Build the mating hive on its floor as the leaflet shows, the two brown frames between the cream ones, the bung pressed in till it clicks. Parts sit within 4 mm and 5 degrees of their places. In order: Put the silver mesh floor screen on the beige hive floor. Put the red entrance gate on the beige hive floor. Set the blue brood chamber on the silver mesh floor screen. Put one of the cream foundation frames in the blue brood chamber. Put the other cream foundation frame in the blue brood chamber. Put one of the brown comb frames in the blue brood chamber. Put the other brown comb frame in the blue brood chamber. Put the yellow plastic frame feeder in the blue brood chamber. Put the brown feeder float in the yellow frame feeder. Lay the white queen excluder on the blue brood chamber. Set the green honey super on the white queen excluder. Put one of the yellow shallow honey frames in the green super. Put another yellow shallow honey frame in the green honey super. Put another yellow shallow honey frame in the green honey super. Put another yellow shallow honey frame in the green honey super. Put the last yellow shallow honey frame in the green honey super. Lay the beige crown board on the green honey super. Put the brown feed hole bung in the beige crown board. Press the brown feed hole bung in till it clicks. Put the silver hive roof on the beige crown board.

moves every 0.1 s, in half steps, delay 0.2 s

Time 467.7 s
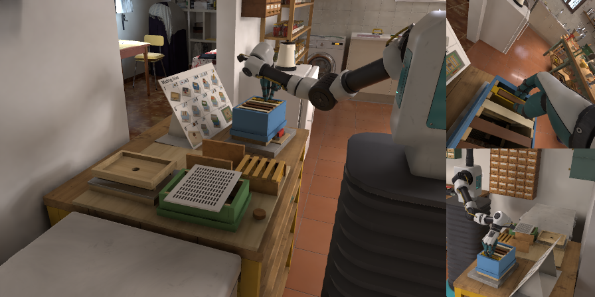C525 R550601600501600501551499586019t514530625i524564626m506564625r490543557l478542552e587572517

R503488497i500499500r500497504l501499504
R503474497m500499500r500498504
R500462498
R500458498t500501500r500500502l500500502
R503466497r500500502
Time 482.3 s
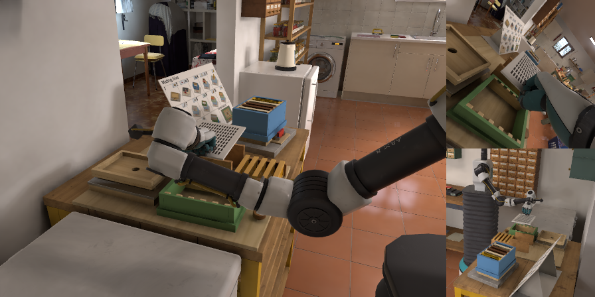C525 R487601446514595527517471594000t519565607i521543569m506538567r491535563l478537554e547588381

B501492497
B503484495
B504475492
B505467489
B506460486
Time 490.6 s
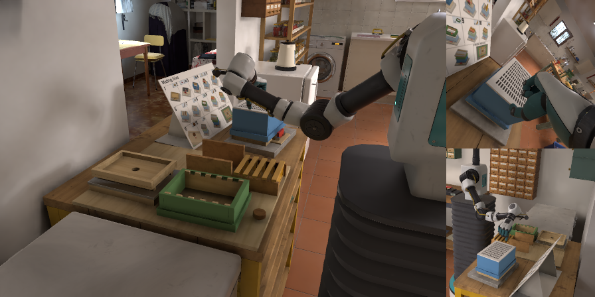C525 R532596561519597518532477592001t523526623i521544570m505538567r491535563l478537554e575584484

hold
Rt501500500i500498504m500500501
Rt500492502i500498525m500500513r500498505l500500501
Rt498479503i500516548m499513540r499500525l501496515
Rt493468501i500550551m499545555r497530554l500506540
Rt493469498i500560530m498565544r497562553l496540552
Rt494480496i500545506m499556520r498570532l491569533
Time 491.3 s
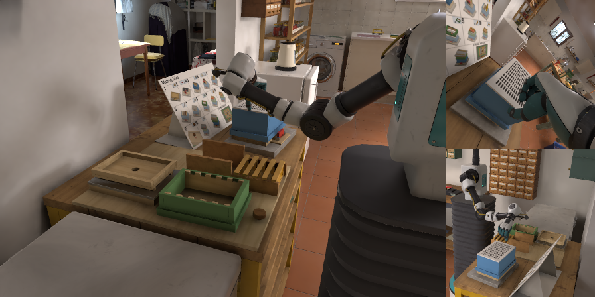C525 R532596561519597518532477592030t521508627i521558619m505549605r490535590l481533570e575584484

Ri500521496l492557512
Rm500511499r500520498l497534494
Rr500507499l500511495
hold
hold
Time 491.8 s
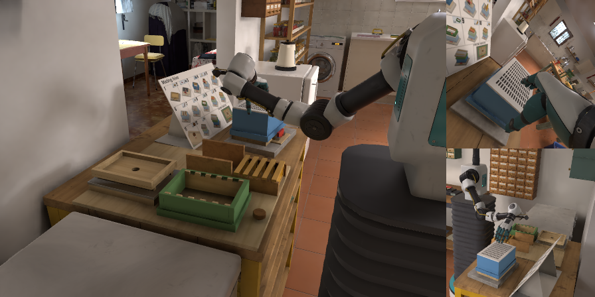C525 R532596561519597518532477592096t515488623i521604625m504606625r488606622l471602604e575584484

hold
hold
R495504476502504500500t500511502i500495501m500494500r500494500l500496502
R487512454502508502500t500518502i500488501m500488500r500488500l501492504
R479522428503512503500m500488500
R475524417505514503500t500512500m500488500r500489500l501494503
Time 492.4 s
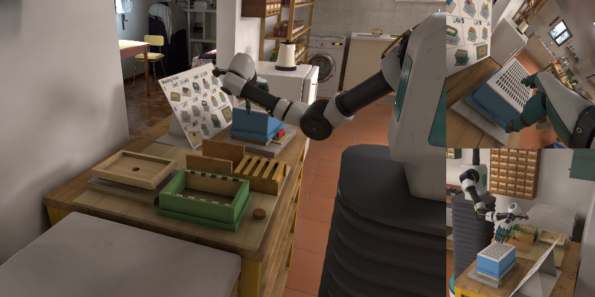C525 R531598557519597518535476591088t515496624i521598627m504601625r488601622l472601604e574585481

R478524422505512503500t500511500i500493499m500488500r500489500l500486504
R485516444503510503500t500513500i500491500m500488500r500489500l500480503
R494506470t500512500i500490500m500488500r500489500
Rt500503500i500490500m500489500r500489500l500495500
Rt500502500i500490500m500495500r500495500l500498500
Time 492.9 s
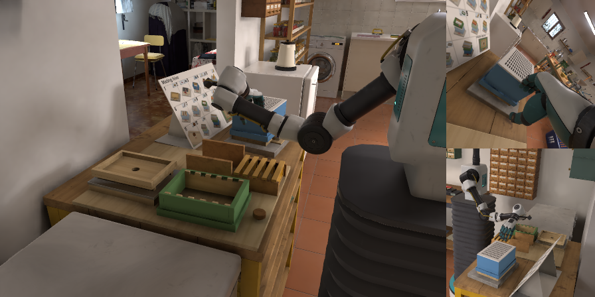C525 R526603542518596520544474586055t515514625i521585626m504583625r488586622l472581609e570590470

Rt500502500i500495500m500496500r500495500
Rr500497500
R501496496t501517497i500492498m500494499
Rt500501500i500498500m500499500 B499501503
B497506514
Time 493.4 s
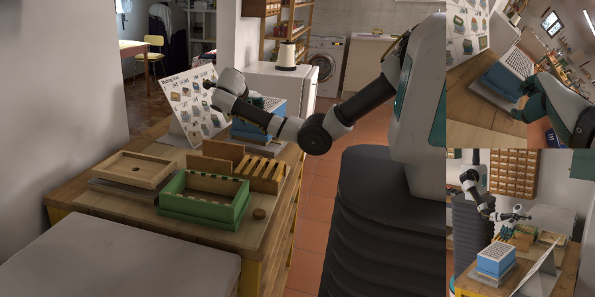C525 R526603542518596519544474586037t515522624i521575626m504574625r488576622l472576609e570590470

Rt499492501 B493513529
Ri500501500 B489519543
B485524556
B482527566
B481530572
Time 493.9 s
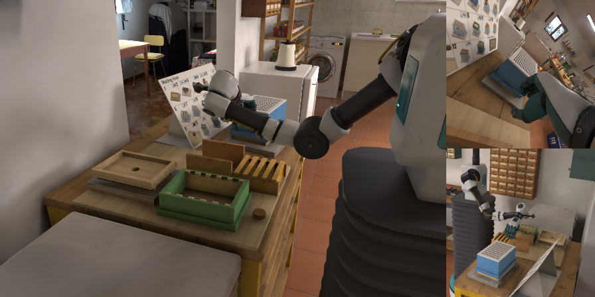C525 R510603523516596521533475591039t515520625i521574626m504574625r488575622l472576609e563590457

B480531575
B480531574
B482528568
B484525560
B487521550
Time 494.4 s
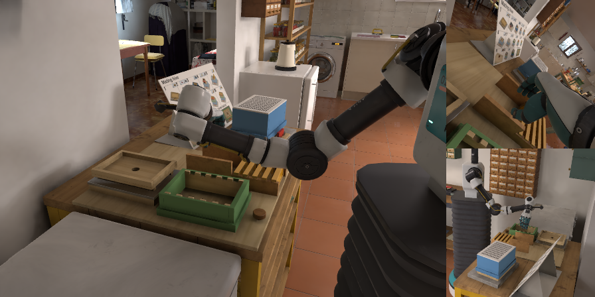C525 R487603482510596525511474596039t515520625i521574626m504574625r488575622l472576609e553590428

B491516537
B495509520
hold
hold
hold
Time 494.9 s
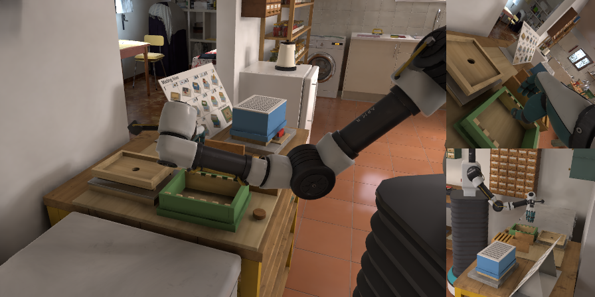C525 R478603455507596526497474597039t515520625i521574626m504574625r488575622l472576609e551590414

hold
hold
hold
hold
hold
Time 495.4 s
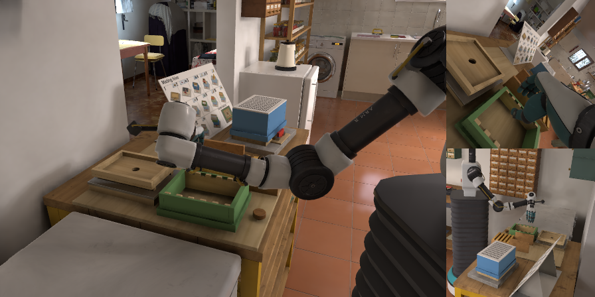C525 R478603456507596526497474597039t515520625i521574626m504574625r488575622l472576609e551590414

hold
hold
R508504483502502502500
R513516466502506502500
R520530445503510505500
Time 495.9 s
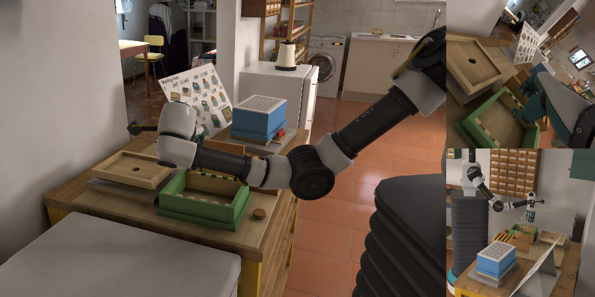C525 R479604456506596526498474597039t515520625i521574626m504574625r488575622l472576609e552590413

R524536434505512507500
R530540429505512507500
R531540433503512507500
R525534450503512505500
R519528467502510502500
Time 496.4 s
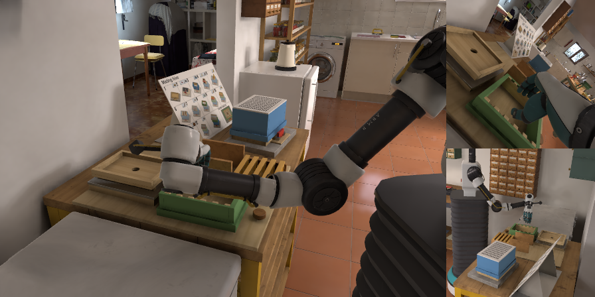C525 R484612441504596528508472596039t515520625i521574626m504574625r488575622l472576609e558595402

R512514484
hold
hold
hold
hold
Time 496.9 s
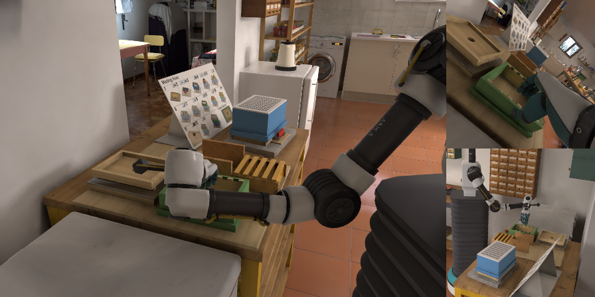C525 R487618436504596529513471595039t515520625i521574626m504574625r488575622l472576609e560596398

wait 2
R500516498
R500536498
R500550498
R500552498
R502550498
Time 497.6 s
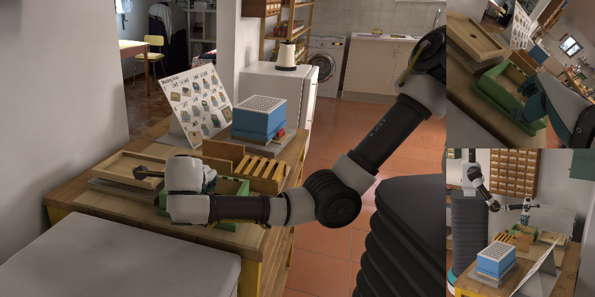C525 R486624436504596529513471595039t515520625i521574626m504574625r488575622l472576609e560597398

R503542497
R503524497
R502506498
hold
hold
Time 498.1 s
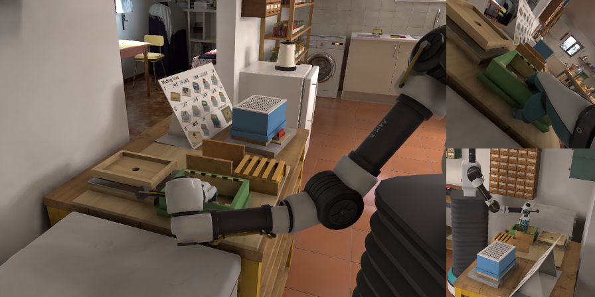C525 R486634436504596529513471595039t515520625i521574626m504574625r488575622l472576609e561597398

hold
Rt500506500i500494500m500495500r500494500l500496500
hold
Ri500494500m500495500r500494500l500495500
Rt500505500i500494500m500495500r500494500l500495500
Rt500504500i500494500m500495500r500494500l500495500
Rt500504500i500494500m500495500r500494500l500495500
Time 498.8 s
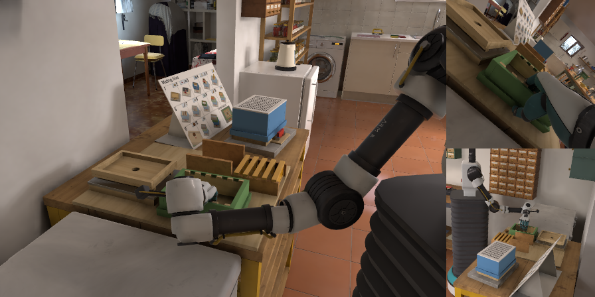C525 R486634436504596529513471595026t515526625i521567626m504568625r488568622l472571609e561597398

Rt500505500i500499500m500495500r500494500l500495500
Rt500500499m500495500r500494500l500495500
Ri500500499m500495500r500494500l500494500
Rt500503499i500497499m500500499l500494500
Rt501515497i500491498m500498499r500498499
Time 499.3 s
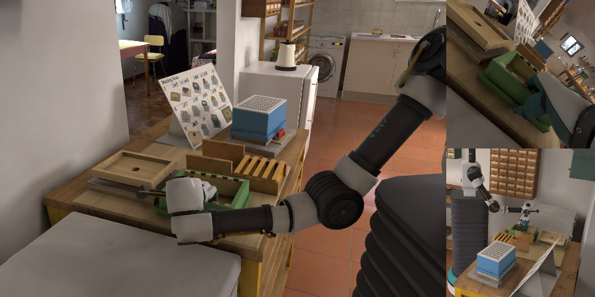C525 R486633436504596529513471595020t515528624i521565626m504561626r488559622l472563609e561597398

Rt502526492i499486496m500495497r500496498
R502494498t503533487i499483494m501492497r500495498
R502480498502502500500i499483494l501498499
R504460499502500500500i500482494l501497499
R508432493500494502500
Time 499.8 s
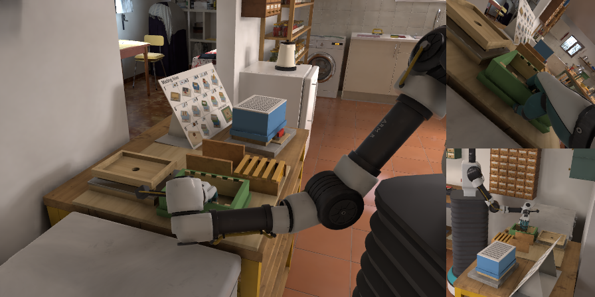C525 R486633436504596529513471595016t516531624i521563626m504561625r487558622l472559609e561597398

R517414489498484500500r501495498l500499500
R523408489496474499500
R526414491495466497500
R520428494495464497500
R511440498496462499500
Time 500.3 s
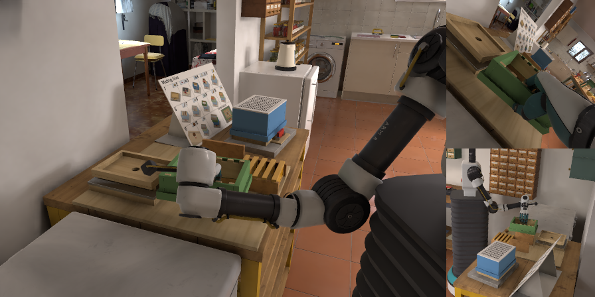C525 R490612434499597525494475597016t517531624i522563626m505560625r488557622l472558609e566600398

R502452500498462500500
R496458499498462500500
R490464498500462500500
R486466499500462502500t500530488i498482493l501499500
R484470499502462502500
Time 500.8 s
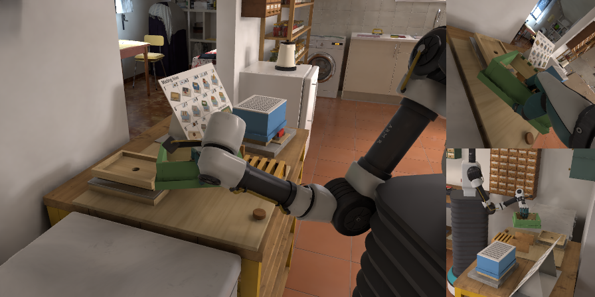C525 R489602434493598520465479591016t517531624i522563626m505560625r488557622l472558609e570602400

R480470496501460504500
R478474495503460505500
R478474495503462505500
R477474493503462505500
R477472491503462505500
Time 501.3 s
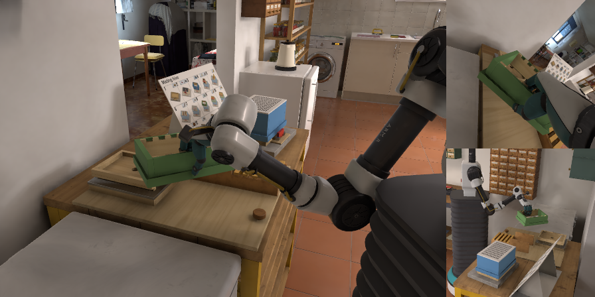C525 R484597433484597517436477574016t516530624i521563626m505560625r488557622l473558609e571603406

R478474489503462507500
R480474488503462507500
R483476486503460507500
R485476484503462505500
R489476483503462505500
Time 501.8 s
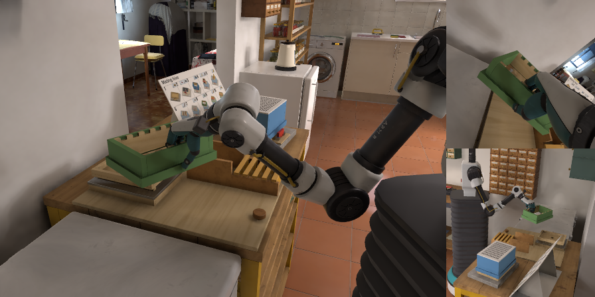C525 R477591431476596511416473547016t516530624i521563626m505560625r488557622l473558609e571602414

R494476482503462505500
R500478482503462503500
R504480480504464501500
R508482483502472500500
R509486488502480500500
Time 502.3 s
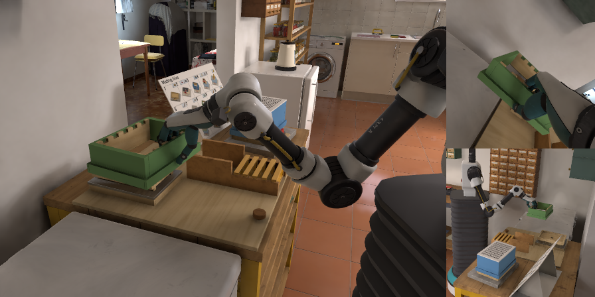C525 R475587426472596505406471516016t516530624i521563626m505560625r488557622l473558609e571600425

Rt499530488m500493497l499499500
R503494495500496502500
hold
hold
Rl501500500
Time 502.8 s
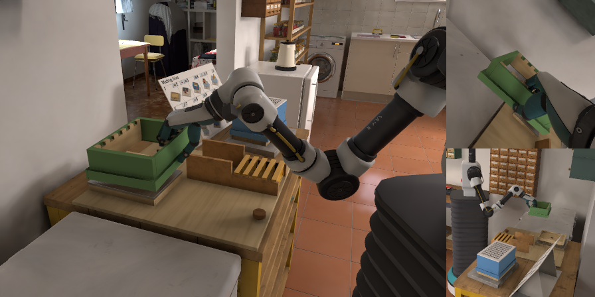C525 R476586425471596502404471507016t516530624i521563626m504560625r488557622l472558610e572600429

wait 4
R500494498
hold
hold
hold
B500498498
B500494491
B500487482
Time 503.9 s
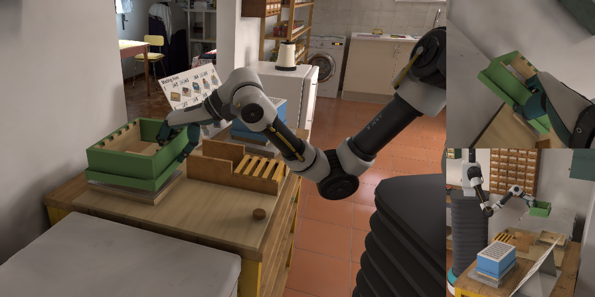C525 R475586425471596502404471507016t516530624i521563626m504560625r488557622l472558610e571599429

B500479472
B500471463
B500465455
B499459447
Rt498530488m500494497l499499499 B498455441
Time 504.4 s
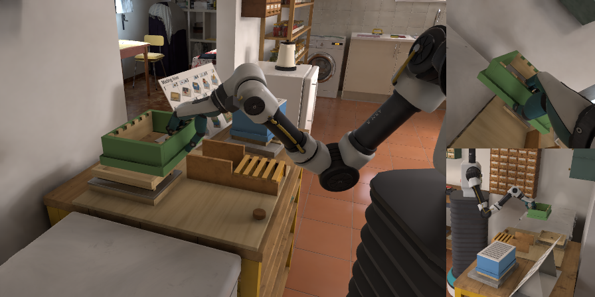C525 R481586447472596505405471516016t516530624i521563626m504560625r488558622l472558610e578599446

B498451436
B498449432
B498447430
R501494494502500502500 B498447430
Ri500482493l501498500 B498448431
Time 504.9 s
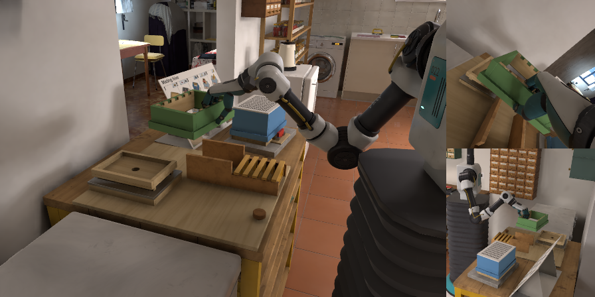C525 R502586501474596511411471537016t515530624i521563626m504560625r488558622l471558609e598599478

R501494494 B498449432
B498451436
B499455442
B499459447
B499466455
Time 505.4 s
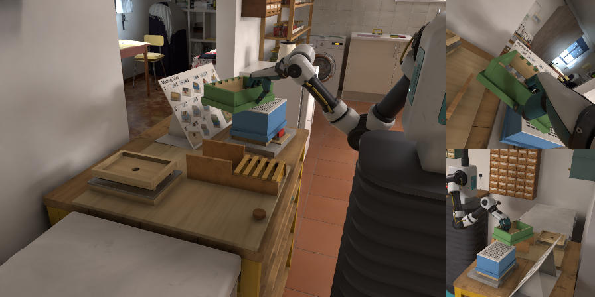C525 R538586551477596518423471557016t515530624i522563626m504560625r488558622l472558609e624600504

B499472463
B500479471
B500486481
B500493491
hold
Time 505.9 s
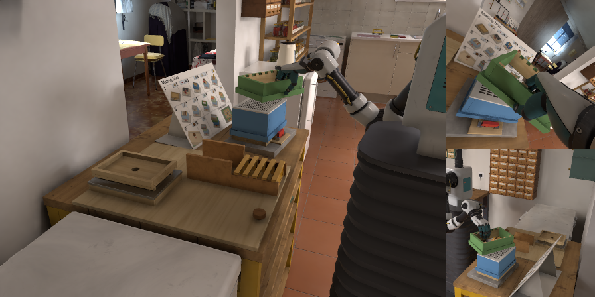C525 R564586575479596521432471567016t515530624i522563626m504560625r488558622l472558609e639600515

hold
hold
hold
hold
R497498497502492500500t499530488m500494498r501494497l502499499
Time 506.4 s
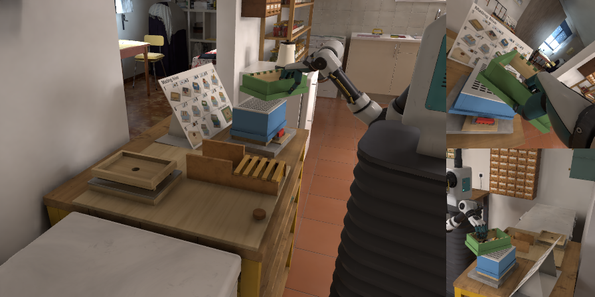C525 R565586576480596521433471568016t515530624i522563626m504560625r488558622l472558609e641600516

R491502496500484500500
R484506497500476500500
R482510498500468500500
R480512500500464500500
R480512500500462502500i498482493r500495498
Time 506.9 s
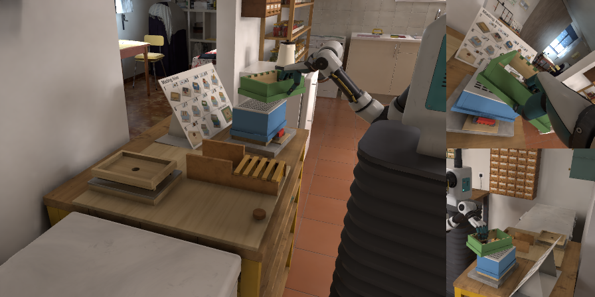C525 R563587576478596518424472559016t515530624i522563626m503560625r488558622l473559609e645598520

R482510500500464502500
R484510499502466502500
R488506497502472502500
R492502498500480502500
R495498497500490502500t500529489l500499500
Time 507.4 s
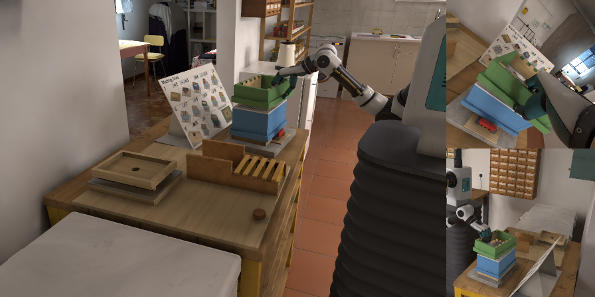C525 R558592576474596510410472533016t515530624i520563626m503560625r487558622l473559609e651593528

hold
hold
R501494496502500502500
Rl500498499
hold
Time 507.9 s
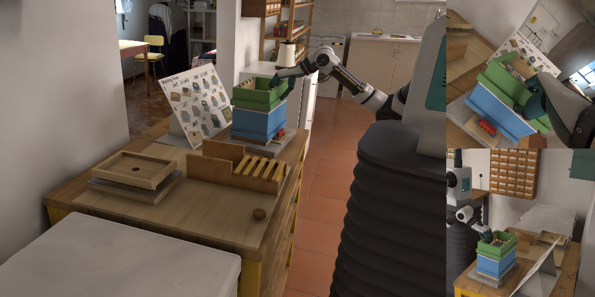C525 R557593576473596507408472527016t515530624i520563625m503560625r487558622l472559609e651592529

R500494498
hold
hold
hold
R504498489505500505500
R508502481509502508500
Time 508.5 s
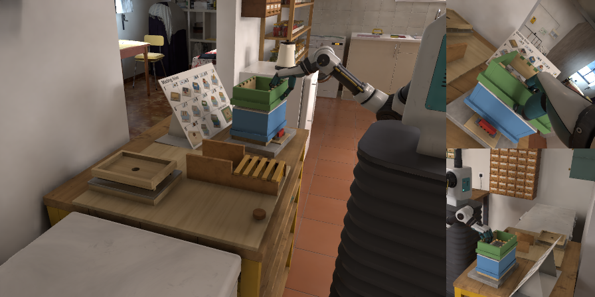C525 R558592576473596508408472527016t515530624i520563625m503560625r487558622l472558609e651592529

R509502479510502508500
R505500485509502508500
R502502490
R501508496
R498508498t500530488r501495498l499499500
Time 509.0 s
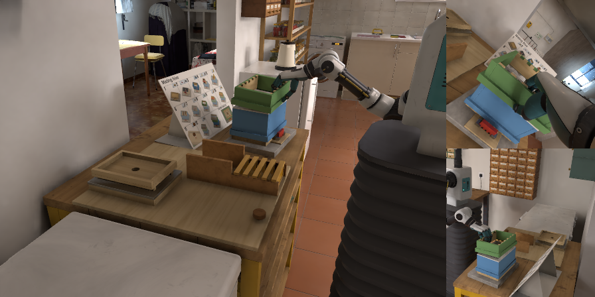C525 R559594573468594514410465526016t515530624i520563625m503560625r487558622l472558609e656594525

R500510498
R501506496
R500502498
R497498503
R496496511
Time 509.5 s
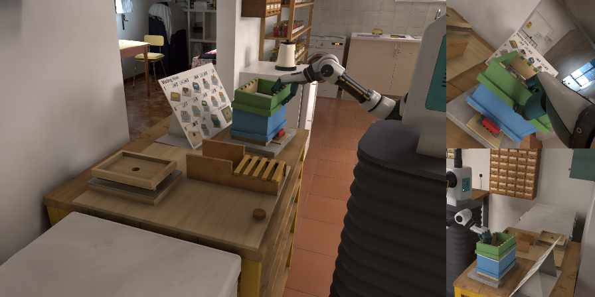C525 R559597574468594514410465526016t515530624i520563625m503560625r488558622l471558609e657595524

R495494513
R496496511
R499498506497500503500i500481492l501499500
R501502504495500505500
R501504504493500505500
